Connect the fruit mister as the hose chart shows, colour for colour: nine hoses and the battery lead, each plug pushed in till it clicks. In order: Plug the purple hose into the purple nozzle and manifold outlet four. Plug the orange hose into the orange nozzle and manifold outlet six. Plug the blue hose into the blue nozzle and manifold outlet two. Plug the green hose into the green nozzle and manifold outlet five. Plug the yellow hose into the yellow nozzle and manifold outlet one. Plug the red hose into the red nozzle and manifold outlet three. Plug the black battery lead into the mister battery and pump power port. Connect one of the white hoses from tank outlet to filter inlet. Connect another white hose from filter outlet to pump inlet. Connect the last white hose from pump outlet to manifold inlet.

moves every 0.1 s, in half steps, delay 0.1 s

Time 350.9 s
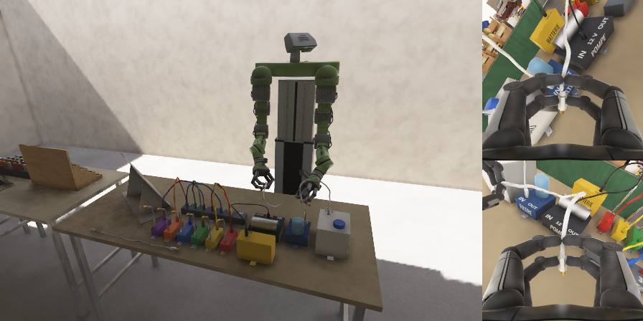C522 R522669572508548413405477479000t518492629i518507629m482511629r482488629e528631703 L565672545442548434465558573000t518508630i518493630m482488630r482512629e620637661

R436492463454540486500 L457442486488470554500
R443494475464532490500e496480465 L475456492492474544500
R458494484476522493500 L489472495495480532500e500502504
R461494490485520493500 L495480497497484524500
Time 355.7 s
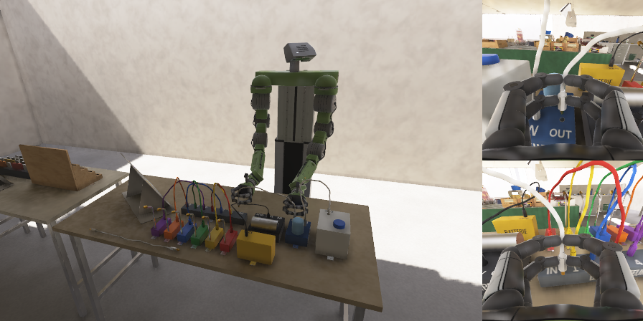C522 R488677558458505409409500542000t518492629i518507630m482511629r482488629e525639683 L555675523476500403403500524000t518508630i518493631m482488630r482512629e607646645

hold
hold
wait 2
L502500501
hold
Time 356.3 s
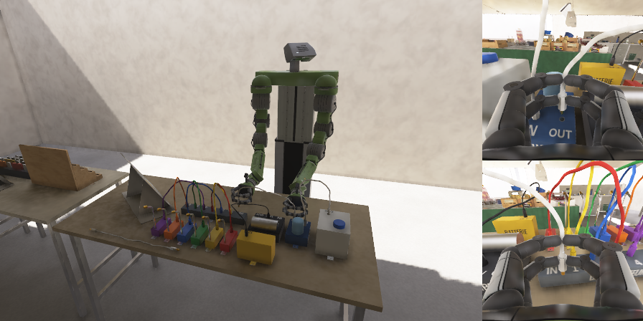C522 R488677558458505409409500542000t518492629i518507630m482511629r482488629e525639683 L555676523476500403403500524000t518508630i518493631m482488630r482512629e607647645

hold
hold
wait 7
L499506502
L499516502501500498500
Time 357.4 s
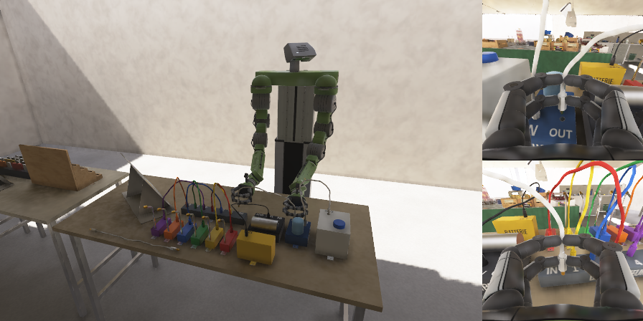C522 R488677558458505409409500542000t518492629i518507630m482511629r482488629e525639683 L555677523476500403403500524000t518508630i518493631m482488630r482512629e607647644

L499522502
L501518503
L499512502
L501512503
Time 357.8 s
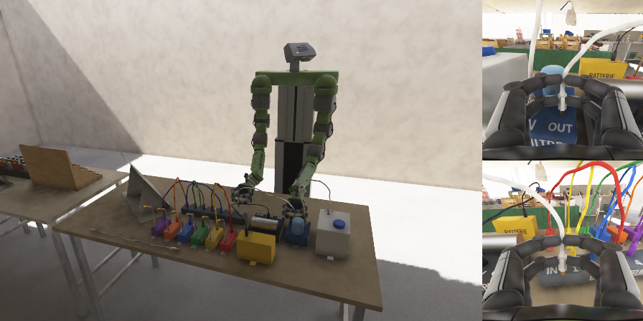C522 R488677558458505409409500542000t518492629i518507630m482511629r482488629e525639683 L554680523476500403403501524000t518508630i518493631m482488630r482512629e606648643

L501516503
L502518501
L502520501
L500520500
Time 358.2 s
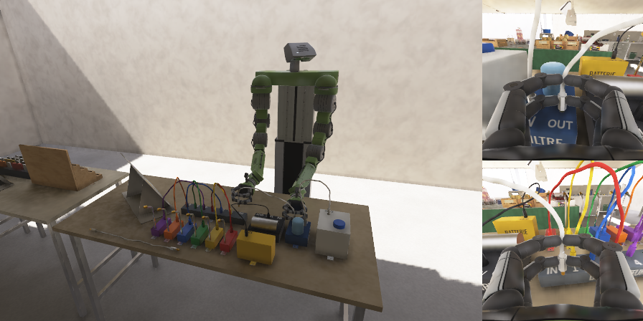C522 R488677559458505409409500542000t518492629i518507630m482511629r482488629e525639683 L554682523476500403403501524000t518508630i518493631m482488630r482512629e606648642

L501522503
L501524503503500499500r500474481
L501526503
L502528504
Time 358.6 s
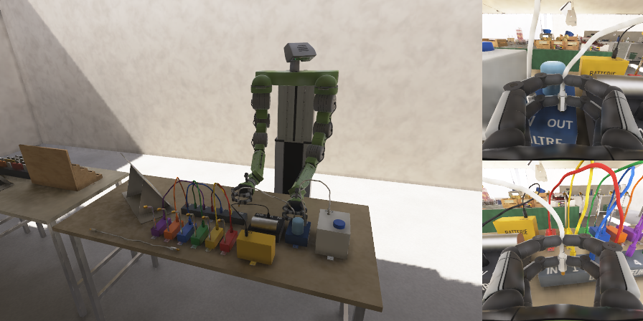C522 R489677559458505409409500542000t518492629i518507630m482511629r482488629e525639683 L554683523476500403403500524000t518508630i518493631m482488629r482512629e605648642

L502528504
L501524503
L501522503m500527480
hold
hold
